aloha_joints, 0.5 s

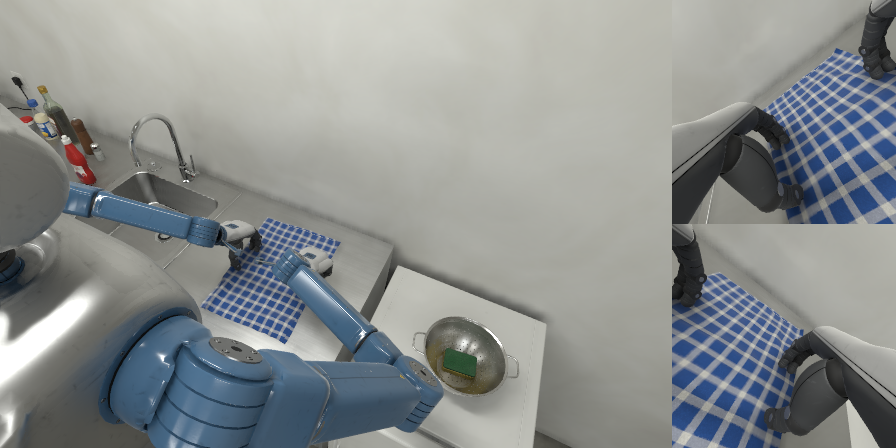R joints 36 31 -72 107 7 -75 72, 639 -45 83, 3 1 -100, 100 3 3, 78, tips 21 17 177, 33 116 179, 9 116 178, -14 57 94, -30 56 85. L joints 49 50 -89 113 13 -64 85, 628 204 81, 2 0 -100, -100 -3 -2, 78, tips 20 -17 176, 34 -116 178, 9 -116 178, -14 -57 94, -31 -56 85. Torso joints 637. Camera -10 -437 1149, 63 29 -72, 45 -89 3
[0.851, 0.873, -1.547, 1.968, 0.227, -1.123, 1.478, 0.57, 0.020, -0.017, 0.176, 0.034, -0.116, 0.178, 0.009, -0.116, 0.178, -0.014, -0.057, 0.094, -0.031, -0.056, 0.085, 0.622, 0.540, -1.252, 1.869, 0.118, -1.312, 1.251, 0.57, 0.021, 0.017, 0.177, 0.033, 0.116, 0.179, 0.009, 0.116, 0.178, -0.014, 0.057, 0.094, -0.030, 0.056, 0.085, 0.637]

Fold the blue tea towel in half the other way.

[0.832, 0.868, -1.548, 1.961, 0.194, -1.126, 1.499, 0.49, 0.021, -0.023, 0.176, 0.034, -0.109, 0.178, 0.009, -0.110, 0.178, -0.014, -0.057, 0.094, -0.030, -0.056, 0.085, 0.611, 0.541, -1.257, 1.864, 0.100, -1.303, 1.259, 0.48, 0.022, 0.024, 0.177, 0.033, 0.110, 0.179, 0.009, 0.110, 0.178, -0.014, 0.057, 0.093, -0.030, 0.055, 0.085, 0.635]
